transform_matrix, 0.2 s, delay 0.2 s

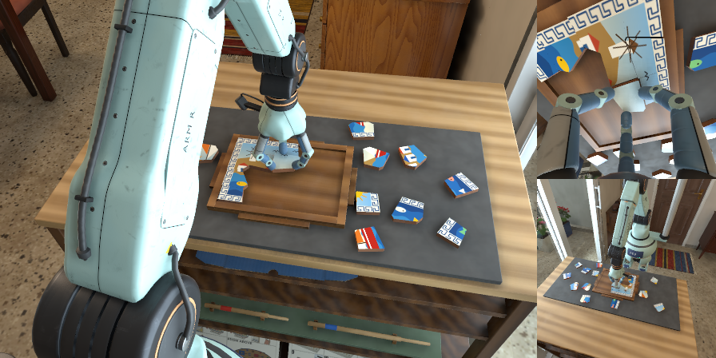R 464 -23 50, 0 0 -100, 72 -69 0, 40, tips 0 -28 146, 24 14 146, -25 14 145. Base. Camera -158 -209 718, 63 22 -75, 28 -96 -5
matrix: 0.690 0.724 0.000 0.464 0.724 -0.690 -0.002 -0.023 -0.001 0.001 -1.000 0.050; gripper: 0.040; thumb: 0.000 -0.028 0.146; index: 0.024 0.014 0.146; middle: -0.025 0.014 0.145
base: 0.000 0.000 0.000

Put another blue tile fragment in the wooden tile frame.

matrix: 0.687 0.727 0.001 0.466 0.727 -0.687 -0.002 -0.022 -0.001 0.002 -1.000 0.047; gripper: 0.025; thumb: 0.000 -0.026 0.145; index: 0.019 0.012 0.144; middle: -0.021 0.012 0.144
